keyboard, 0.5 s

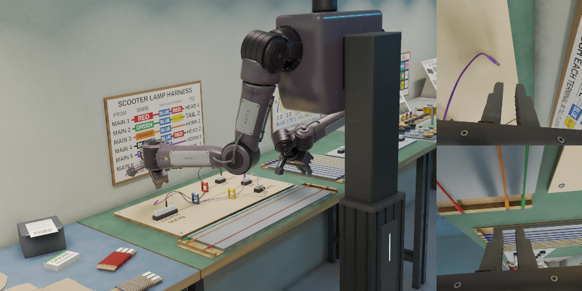R 299 589 1920, 48 71 52, -74 0 67, 15. L -245 566 1797, -9 74 67, -40 -64 65, 15. Base. Camera 1442, -1 24 97, 100 5 0

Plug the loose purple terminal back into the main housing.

L> a5 f8 w6 q9 l18
